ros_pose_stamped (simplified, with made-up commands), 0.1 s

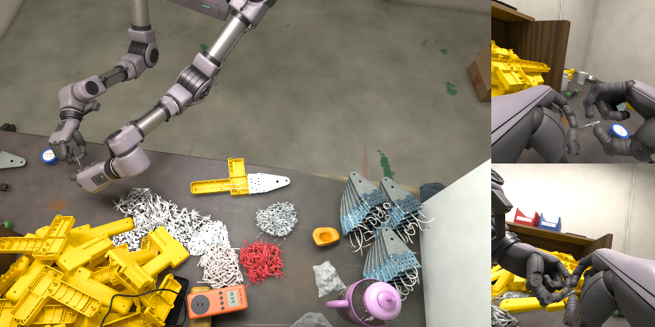R 684 -93 132, 53 55 -65, 78 -2 62, 5, tips 16 32 108, 22 60 110, 5 44 74, -11 40 66, -27 38 59. L 697 -78 111, -15 -72 -68, -95 30 -11, 0, tips 15 -39 108, 21 -51 109, 5 -45 64, -12 -42 58, -28 -40 52. Base. Camera 897 546 1132, -40 -15 -91, -42 91 3
right_pose: {position: {x: 0.6842, y: -0.0934, z: 0.1321}, orientation: {x: 0.576, y: 0.701, z: 0.419, w: 0.032}}
right_gripper: {position: 0.0046}
right_thumb: {thumb_x: 0.0156, thumb_y: 0.0323, thumb_z: 0.1080}
right_index: {index_x: 0.0221, index_y: 0.0602, index_z: 0.1097}
right_middle: {middle_x: 0.0050, middle_y: 0.0435, middle_z: 0.0737}
right_ring: {ring_x: -0.0113, ring_y: 0.0402, ring_z: 0.0658}
right_little: {little_x: -0.0270, little_y: 0.0376, little_z: 0.0594}
left_pose: {position: {x: 0.6967, y: -0.0775, z: 0.1112}, orientation: {x: 0.526, y: -0.749, z: 0.276, w: 0.293}}
left_gripper: {position: 0.0000}
left_thumb: {thumb_x: 0.0149, thumb_y: -0.0393, thumb_z: 0.1081}
left_index: {index_x: 0.0212, index_y: -0.0513, index_z: 0.1095}
left_middle: {middle_x: 0.0050, middle_y: -0.0449, middle_z: 0.0644}
left_ring: {ring_x: -0.0116, ring_y: -0.0418, ring_z: 0.0579}
left_little: {little_x: -0.0276, little_y: -0.0398, little_z: 0.0518}
base: {forward: 0.0000, left: 0.0000, turn_left: 0.000}

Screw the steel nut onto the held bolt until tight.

right_pose: {position: {x: 0.6864, y: -0.0928, z: 0.1301}, orientation: {x: 0.576, y: 0.701, z: 0.419, w: 0.033}}
right_gripper: {position: 0.0029}
right_thumb: {thumb_x: 0.0156, thumb_y: 0.0343, thumb_z: 0.1090}
right_index: {index_x: 0.0221, index_y: 0.0582, index_z: 0.1097}
right_middle: {middle_x: 0.0050, middle_y: 0.0435, middle_z: 0.0738}
right_ring: {ring_x: -0.0114, ring_y: 0.0402, ring_z: 0.0659}
right_little: {little_x: -0.0273, little_y: 0.0375, little_z: 0.0586}
left_pose: {position: {x: 0.6966, y: -0.0766, z: 0.1109}, orientation: {x: 0.526, y: -0.749, z: 0.276, w: 0.293}}
left_thumb: {thumb_x: 0.0157, thumb_y: -0.0420, thumb_z: 0.1071}
left_index: {index_x: 0.0213, index_y: -0.0476, index_z: 0.1072}
left_middle: {middle_x: 0.0050, middle_y: -0.0449, middle_z: 0.0643}
left_ring: {ring_x: -0.0116, ring_y: -0.0418, ring_z: 0.0578}
left_little: {little_x: -0.0274, little_y: -0.0399, little_z: 0.0518}
base: {forward: 0.0000, left: 0.0001, turn_left: 0.000}
